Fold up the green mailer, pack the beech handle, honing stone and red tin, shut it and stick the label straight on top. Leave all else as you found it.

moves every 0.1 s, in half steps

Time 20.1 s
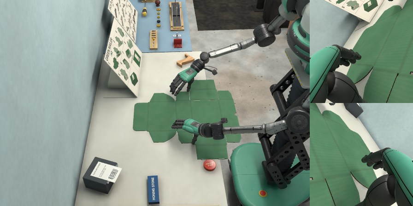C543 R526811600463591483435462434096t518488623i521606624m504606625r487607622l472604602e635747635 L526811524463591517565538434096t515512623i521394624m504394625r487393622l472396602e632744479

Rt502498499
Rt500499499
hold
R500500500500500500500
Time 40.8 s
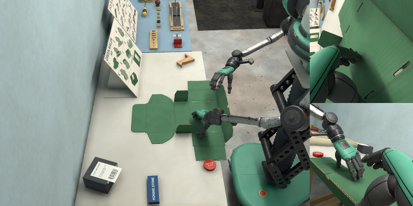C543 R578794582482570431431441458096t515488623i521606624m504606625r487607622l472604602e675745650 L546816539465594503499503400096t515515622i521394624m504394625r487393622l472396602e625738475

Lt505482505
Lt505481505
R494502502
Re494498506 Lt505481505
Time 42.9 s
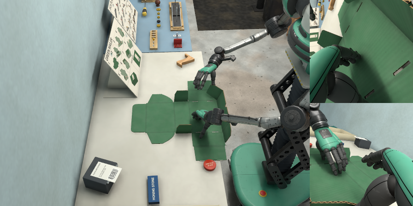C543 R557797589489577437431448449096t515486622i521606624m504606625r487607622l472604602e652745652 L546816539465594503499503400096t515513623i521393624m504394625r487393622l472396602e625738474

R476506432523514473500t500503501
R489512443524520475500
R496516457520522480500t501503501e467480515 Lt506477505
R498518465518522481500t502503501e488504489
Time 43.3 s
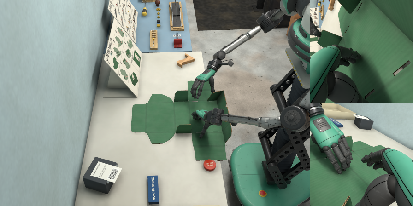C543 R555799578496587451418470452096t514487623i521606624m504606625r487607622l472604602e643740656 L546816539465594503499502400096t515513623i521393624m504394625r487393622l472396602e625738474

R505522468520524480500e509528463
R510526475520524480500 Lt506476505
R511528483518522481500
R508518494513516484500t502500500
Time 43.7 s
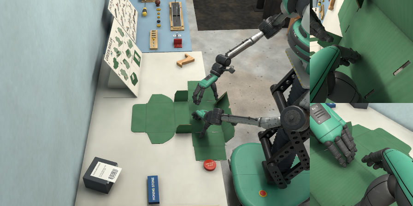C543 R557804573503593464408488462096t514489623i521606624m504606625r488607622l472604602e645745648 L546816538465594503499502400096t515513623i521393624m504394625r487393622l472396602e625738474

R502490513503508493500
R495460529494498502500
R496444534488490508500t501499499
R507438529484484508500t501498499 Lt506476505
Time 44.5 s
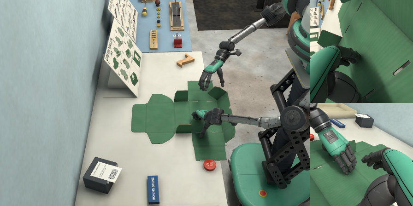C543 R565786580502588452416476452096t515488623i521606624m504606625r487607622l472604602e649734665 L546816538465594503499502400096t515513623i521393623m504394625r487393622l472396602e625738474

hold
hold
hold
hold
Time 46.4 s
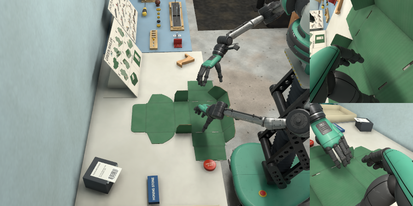C543 R562777580503588452417476450096t515488623i521606624m504606625r487607622l472604602e647732666 L548800533466594503498502400089t518502626i523402626m504394625r487393622l472396602e627732464

R479496502514478514500 L515450468513494491500t496515497
R472508504526462528500 L518462462525490483500i499495499
R466512506537446538500 L522468457535484477500t499503499
R464516504544434545500 L528472452543480471500
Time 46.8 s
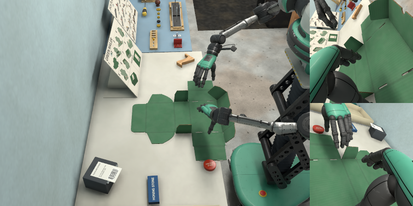C543 R555779582495596472443475422096t515488623i521606624m504606625r487607622l472604602e639731664 L553792525478596519509522403096t515512623i521395625m504394625r487393622l472396602e633729456

R467520505548428550500 L534474454549478470500
R472526509546430548500 L539480457551476469500
R475530509540440543500 L543488464549476470500
R483534507527458530500 L546496475544478473500
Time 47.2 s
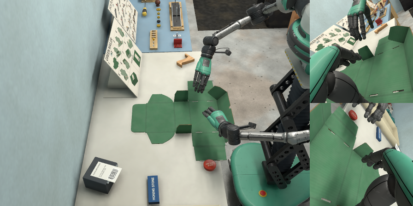C543 R548785584471595495492493401096t515488623i521606624m504606625r487607622l472604602e629729660 L562788518492586550533550420096t515512623i521396625m504394625r487393622l472396602e644730452

R491544504517474518500 L548508482538478477500e553510496
R494572502508488509500 L562542492534480482500e558522507
R498600501 L571574499531480485500
R503608501 L562580502524484486500
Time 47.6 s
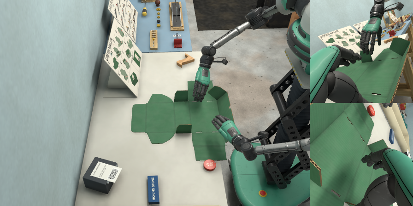C543 R547802585466594498501498400096t515488623i521606624m504606625r487607622l472604602e628733655 L575797517493573568550561439096t515512623i521396625m504394625r487393622l472396602e656735454

R502594499 L542564506518488491500
R500576500 L521540517513492494500
R500558500 L507522532508496494500
R500538500 L500508543505498497500
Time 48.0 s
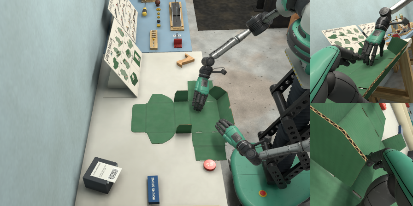C543 R547816584466594498500498400096t514486622i521606624m504606625r487607622l472604602e628738647 L579804522493567574556564448096t515512623i521396625m504394625r487393622l472396602e659741460

R501524502 L500504548
R503524505 L500502533
R501524504t503503501
hold
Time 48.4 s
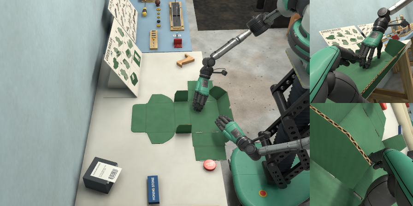C543 R547816584465594498500498400096t512486622i519606624m504606625r487607622l472604602e628739646 L579804528492566574556564448096t515512623i521396625m504394625r487393622l472396602e660743463

Rt505504502i503500500
Rt506504502
Ri503500500
Rt506505502i503499501 L493502500
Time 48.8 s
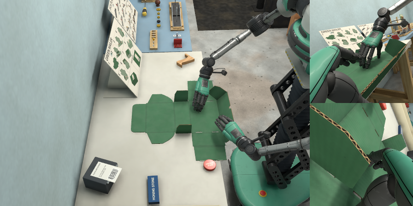C543 R547816584465594498500498400096t513486622i520606624m504606625r487607622l472604602e628739646 L579805527492566574556564448096t515512623i521396625m504394625r487393622l472396602e660743463

Rt507505502i504499501
L493502500
Rt507505502
Rt507506502 L496502501
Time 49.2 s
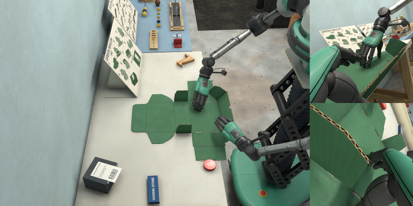C543 R547816584465594498500498400096t514486622i521606624m504606625r487607622l472604602e628738646 L579805527492566574556564448096t515512623i521396625m504394625r487393622l472396602e659743463

hold
Rt507506502 L486498497502498499500e491496497
Rt507507502 L469488489
R502526503502500496500t508507502i503498501 L452480486
L445476496498502497500
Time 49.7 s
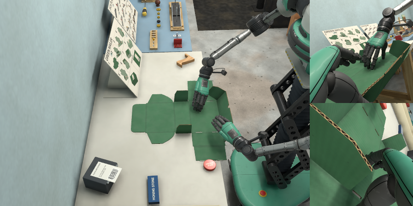C543 R547816584465594499500499400096t514487622i521607624m504606625r487607622l472604602e627738646 L574802525492566575557565449096t515512623i521396625m504394625r487393622l472396602e656742463

Rt508507502 L442474510496504493500
L440472525491504489500
Ri503497501 L445474544486504486500
Rt507506501 L452480558483502482500
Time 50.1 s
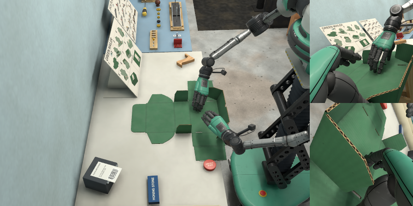C543 R547816584465594498500498400096t515487622i521607624m504606625r487607622l472604602e627738646 L563797531499571571560557443096t515513623i521396625m504394625r487393622l472396602e645740463

Ri502496501 L462492566478496478500e448478494
R504528502502500499500t507505501 L473504568475488476500t501497501
R504528502i502495502 L485514560473480477500
L494518549475476481500t501496501
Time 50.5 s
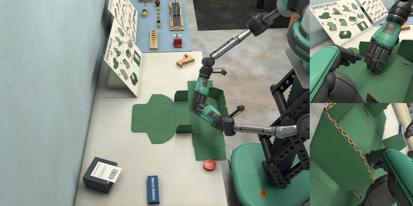C543 R547816584464593499501499400096t515487622i522608623m504606625r487607622l472604602e627738646 L558798544508582557572535440096t514514622i521396625m504394625r487393622l472396602e635735462

Ri502494502 L498522537476476482500t501496501
Ri502494502 L500522526480478484500
Ri502493502 L505520518484484487500t502498501e457464497
L508520516485486488500e483492507
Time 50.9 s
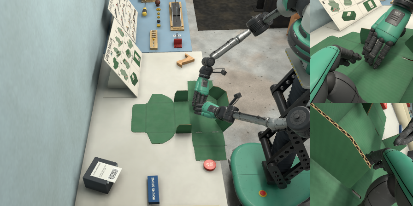C543 R547816584465593499501499400096t515487622i522608623m504606625r487607622l472604602e627738646 L559802549509589545583518447096t514511623i521396625m504394625r487393622l472396602e624726459

Ri501492502 L510524515487486487500e504518514
L506518508488486489500t502500500e514526514
Ri501490503 L504492488496492493500
Ri501489503 L501460473506502501500t501501499
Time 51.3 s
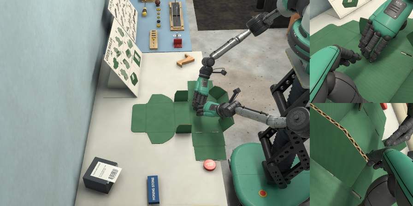C543 R547816584465593498501498400096t515486622i521608623m504606625r487607622l472604602e627738646 L561804550512591539588509453096t516510624i521396625m504394625r487393622l472396602e626728460

Ri501487504 L504444466513510506500t500502499
Ri501485504 L512442471518514505500
Ri501484504 L526450478518518505500t500502499e518460459
L539458486516520506500e544492469
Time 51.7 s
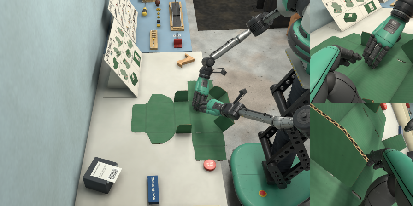C543 R547816584465594498501498400096t515485622i521606624m504606625r487607622l472604602e627738646 L565792544512587548582518446096t516512623i521396625m504394625r487393622l472396602e627718451

L541468492513520506500t500501500e548508478
Rt506506501 L521484496509512503500t499500501e528508488
L502496499504504499500e509506499
hold
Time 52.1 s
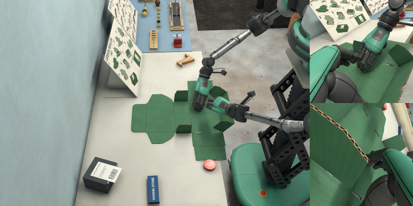C543 R547816584465593498501498400096t514485621i521606624m504606625r487607622l472604602e627738646 L571787543514584553577525441096t515512623i521396625m504394625r487393622l472396602e634719448

Rt506507502i502485504 L494502502
Rt505507501
hold
hold
Rt504507502
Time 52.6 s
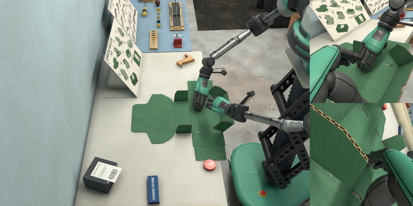C543 R547816584465594498501498400096t514485621i521607624m504606625r487607622l472604602e628738646 L571787543514584553577524441096t515512623i521396625m504394625r487393622l472396602e634719448

hold
hold
hold
Rt505508502
hold
hold
hold
hold
hold
hold
Ri503485504
hold
Rt505507502
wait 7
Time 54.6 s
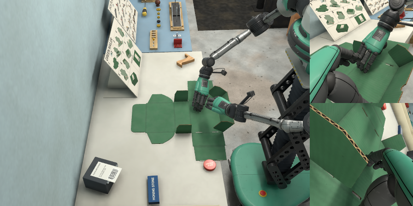C543 R547816584465594498500498400096t514485621i521606624m504606625r487607622l472604602e628738646 L571787543514584553577524441096t515512623i521396625m504394625r487393622l472396602e634719448

L503504486498494501500
L511506473497488502500
L515508468497486502500
L513508470497486502500
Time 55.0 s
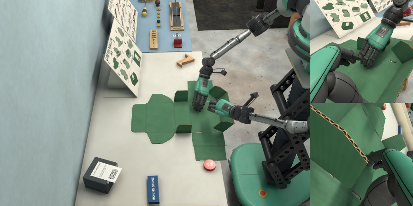C543 R547816584465594498500498400096t514485621i521606624m504606625r487607622l472604602e628738646 L573788539509585552580525446096t515512623i521396625m504394625r487393622l472396602e636715444

L513506470497486502500e521480481
L515506471497486502500e542500484
L515508471497486502500e560518489
L517510467496484505500e572524493
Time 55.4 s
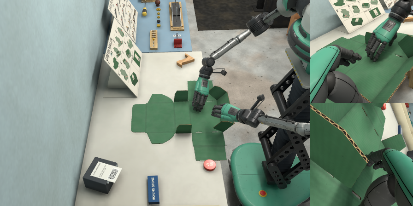C543 R547816584465594498500498400096t514485621i521606624m504606625r487607622l472604602e628738646 L577789532502586550585525454096t515512623i521396625m504394625r487393622l472396602e645714441

L518512462496482505500e583526498
Ri502486503 L520516458496480505500e587528505
L520518458496480505500e588526509
L522520457494478506500e590524517
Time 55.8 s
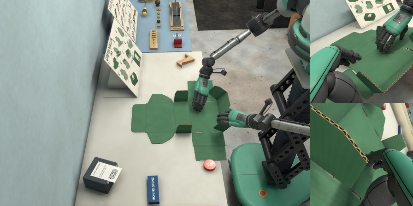C543 R547816584465594497501497400096t514485621i521606624m504606625r487607622l472604602e628738646 L581792523491588547590528465096t515512623i521396625m504394625r487393622l472396602e662720441

L529526450494474509500e610530532
Ri502485504 L534536439493470512500e628534552
Rt504507501 L537546437492468513500e626536570
L534548446490470514500
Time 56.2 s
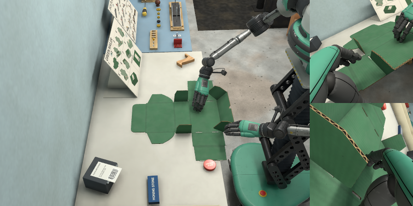C543 R547816584465594498500498400096t514485621i521606624m504606625r487607622l472604602e628738646 L588798511475588540592534483096t515512623i521396625m504394625r487393622l472396602e687726450

L527554461493476514500
L519556475494482516500
L511558491494488516500
L506564501497492517500
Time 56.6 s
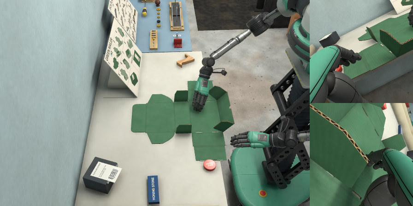C543 R547816584465594498500498400096t514485621i521606624m504606625r487607622l472604602e628738646 L593809504459586531589544494096t515512623i521396625m504394625r487393622l472396602e700733466

L502572511498496518500
L502578518502500521500
L500578519503502522500
L498576516503502522500
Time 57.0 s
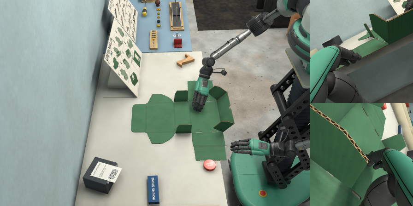C543 R547816584465593498500498400096t514486621i521606624m504606625r487607622l472604602e628738646 L594824507446578531581558495096t515512623i521396625m504394625r487393622l472396602e695742477

Rt505507502 L484570513502500525500
L466562510502500528500
L454540507500500519500
L451518502
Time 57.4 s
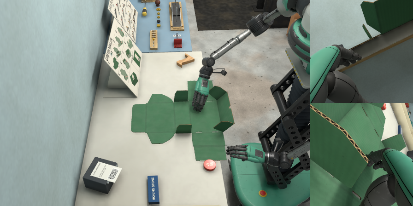C543 R547816584465594498501498400096t514485621i521606624m504606625r487607622l472604602e628738646 L588836510432566533569572496096t515512623i521396625m504394625r487393622l472396602e677752487

L446506498
L446502498
L461502499
hold
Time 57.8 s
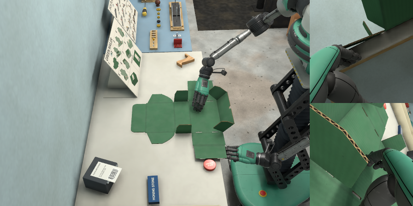C543 R547816584465593498500498400096t514485621i521606624m504606625r487607622l472604602e628738646 L579837509433566532569572496096t515512623i521396625m504394625r488395622l472396602e670753488

hold
Lr499497500
hold
Lr499496499
Le491498479
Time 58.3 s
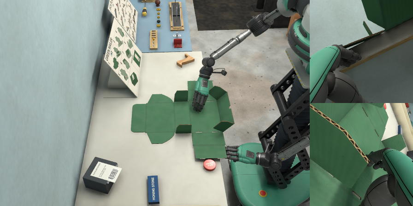C543 R547816584464593498500498400096t514485621i521606624m504606625r487607622l472604602e628738646 L579836509432566532569573496096t515512623i521396625m504394625r488395622l472396602e670753488

Lm500499500r498495499e483494468
Lr498495499e482494466
Le479492468
Rt505506501 L488500501r498494498e477492469
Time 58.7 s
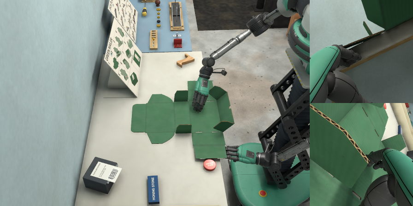C543 R547816584464593498500498400096t514485621i521606624m504606625r487607622l472604602e628738646 L579837510432566532569573496096t515512623i521396625m504393625r488395622l472396602e667752482

Le476492471
L488500501502502499500r498493498e475492473
L490488499
L488472501503504498500r498492497
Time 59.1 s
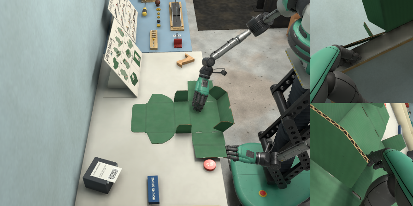C543 R547816584465593498500498400096t514485621i521606624m504606625r487607622l472604602e628738646 L579835510432566533569573496096t515512623i521396625m504394626r487397623l472396602e664750477

Rt505507502 L486458500505506497500r498490497
L482448502506508494500r499489496
L476442507506512491500m500498499r499487496
L472436512508514487500r499485496
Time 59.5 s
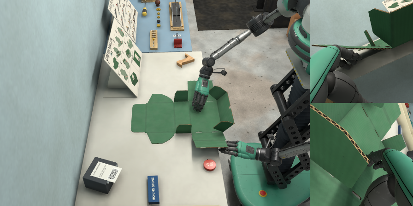C543 R547816584464593498500498400096t514485621i521606624m504606625r487607622l472604602e628738646 L578825510438568539572569495096t515512623i521396625m504397626r487404623l472396602e668745468

L470436520511514483500m500494499
L473442528509514482500m500496499r500479495
L489456534507514481500m500499500r501502501
L495460537507512481500i500497499m500501500r501508502
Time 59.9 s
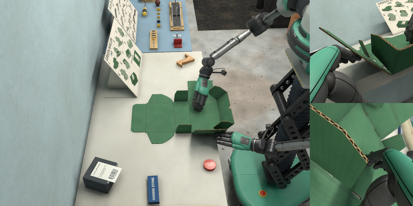C543 R547816584465594498501498400096t514485621i521606624m504606625r487607622l472604602e628738646 L575814517451572549580559492096t515512623i520397625m504392625r487387620l472396602e669739459

L498466537506512484500r501508502
L498474540504512488500i501495499
L497482543502512489500
L495488544505510489500i502496499
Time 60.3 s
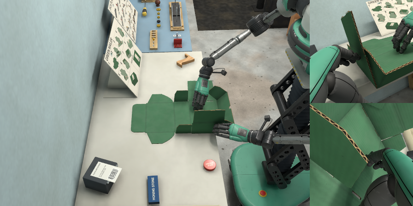C543 R547816584465594498501498400096t514485621i521606624m504606625r487607622l472604602e628738646 L575809525463575554585551487096t515512623i520395624m504393625r488393621l472396602e668737456

L494496528
L496504505499500498500i503497499
L498512475496492501500
L501518451493486500500i502500500
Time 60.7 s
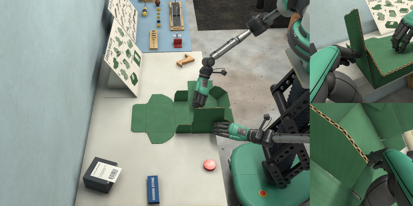C543 R547816584465593498501498400096t514485621i521606624m504606625r487607622l472604602e628738646 L575810524462576553586551489096t515512623i522391623m504393625r488393621l472396602e668738457

L507516438489490495500
L516508437488498489500i500502501
L535498434488506479500
L556492436487512466500i499502501
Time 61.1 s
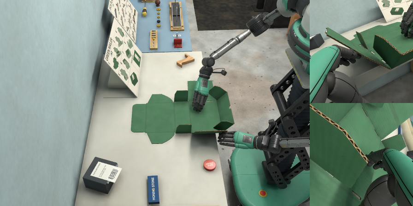C543 R547816584465593498500498400096t514485621i521606624m504606625r487607622l472604602e628738646 L582811509471584546591540485096t515512623i522393624m504393625r488393621l472396602e673731451

L558484447483516461500
L547478459482520462500i499501500
Rt505506501 L534460472482526466500
L523436480480534470500e420376445
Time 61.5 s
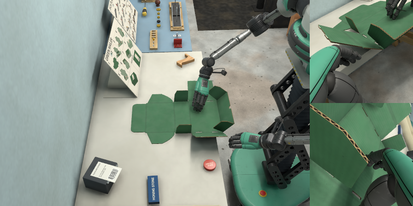C543 R547816584465593498500498400096t514485621i521606624m504606625r487607622l472604602e628738646 L594804501500593537593513467096t515512623i521395624m504393625r488393621l472396602e668712437

L518418483480540473500
Ri503485504 L514404488480546473500
L509422499485536481500
Rt504507502 L502462503494518492500
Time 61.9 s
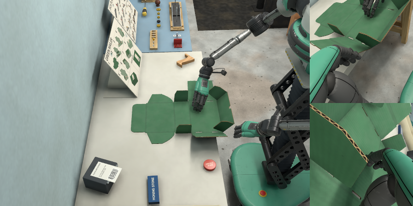C543 R547816584465594498500498400096t514485621i521606624m504606625r487607622l472604602e628738646 L598788498522595521582494443096t515512623i521394624m504393625r488393621l472396602e657690432

hold
hold
hold
hold
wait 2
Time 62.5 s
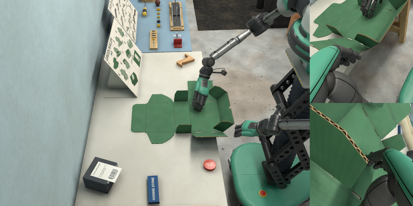C543 R547816584465594498500498400096t514485621i521605624m504606625r487607622l472604602e628738646 L598788498523595522581494442096t515512623i521394624m504393625r488393621l472396602e657690432

hold
hold
hold
L496500501
hold
hold
Ri502486503
hold
hold
hold
Rt505506501
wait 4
Rt505507502
hold
hold
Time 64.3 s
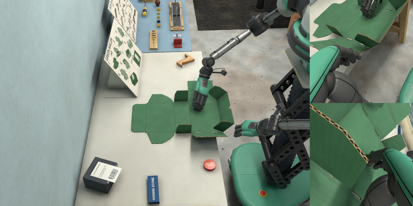C543 R547816584465594498500498400096t514485621i521606624m504606625r487607622l472604602e628738646 L598788498523595522581494442096t515512623i521394624m504393625r488393621l472396602e657690432

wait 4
Li499500500m500507501r500502501
Li497500500m500533495r500522501l501508504
Li495500500m501556473r501554486l503537506
Lm502550457r502559460l507561486
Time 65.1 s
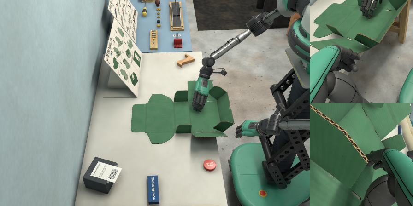C543 R547816584465594498500498400096t514485621i521606624m504606625r487607622l472604602e628738646 L598788498523595522581494442084t515512623i518394624m504431617r488422620l473411608e657690432

Li497500500m502525462r502538448l506551460
Lm501507480r502512462l504524457
Lm500502493l500503476
Lm500500495l500500492
